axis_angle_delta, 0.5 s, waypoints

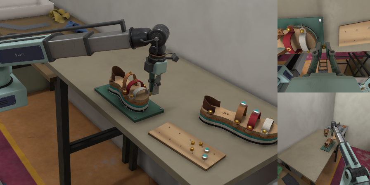R 503 -578 131, 0 0 -100, -1 -100 0, 11. Base. Camera -331 -1505 795, 56 68 -48, 80 -60 7

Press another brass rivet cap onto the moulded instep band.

position: 3.7 13.2 1.3; rotation: 0.96 -0.22 0.20 0.3; gripper: 0.0
base: 0.0 0.0 0.0
